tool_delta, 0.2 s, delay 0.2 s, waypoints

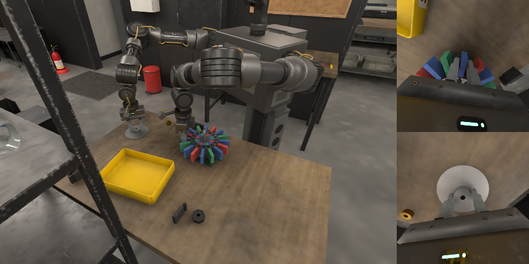R -318 622 857, 0 100 0, -96 0 -26, 39. L -65 572 705, 0 100 0, 11 0 99, 19. Base. Camera 641, -1 60 80, 100 1 0

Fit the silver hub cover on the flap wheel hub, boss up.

R500500480500500500461 L500499479500500499501 B500500500
